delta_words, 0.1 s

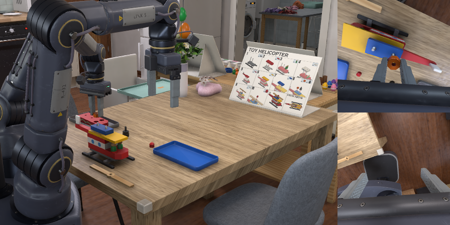R -16 336 1124, 0 100 0, 50 0 -87, 110. L -267 528 1560, 0 100 0, -87 0 49, 25. Base. Camera 693, 0 32 95, 100 0 0

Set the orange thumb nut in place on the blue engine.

R right 0 tipaway 0 L left 4 down 4 near 13 ccw 4 close 10 B500500500
